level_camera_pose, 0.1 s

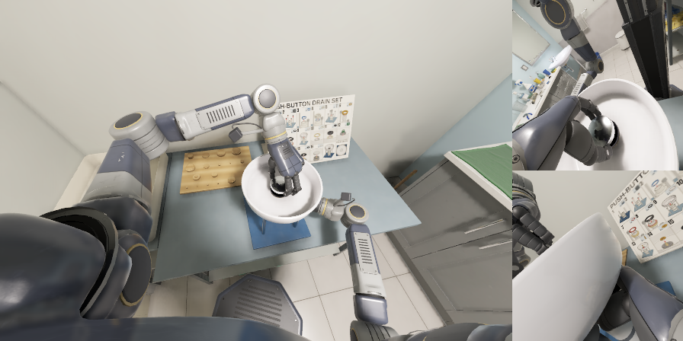R 78 521 286, -97 14 -20, -21 0 98, 13, tips 15 28 124, 16 67 125, 7 45 62, -10 43 56, -22 42 51. L 72 426 286, 1 100 0, -57 0 82, 55, tips 17 -13 125, 23 -82 126, 6 -84 125, -10 -41 57, -22 -41 52. Base. Head 13 52. Camera 659, 0 79 62, 100 0 0
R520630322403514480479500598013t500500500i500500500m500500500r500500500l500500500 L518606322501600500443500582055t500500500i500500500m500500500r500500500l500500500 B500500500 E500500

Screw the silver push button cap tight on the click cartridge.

R519630322403514480479500598000t505535485i506464483 L518606322500600500443500582060t500502500i500497500m500498500l500500501
